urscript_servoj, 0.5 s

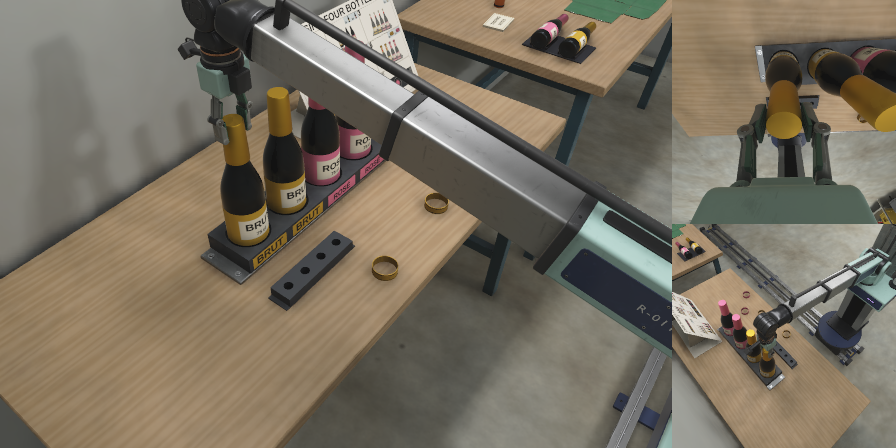R joints -2 103 226 226 0 -103 2, 939 25 308, 0 0 -100, 0 -100 0, 44. Torso joints 589. Camera 263 581 911, 44 -56 -70, -78 -62 0
servoj([-0.0287, 1.7890, 0.226, 0.226, -0.0027, -1.7903, 0.0330])
rq_move(139)
set_torso([0.589])

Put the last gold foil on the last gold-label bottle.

servoj([-0.0287, 1.7847, 0.225, 0.225, -0.0026, -1.7847, 0.0243])
rq_move(102)
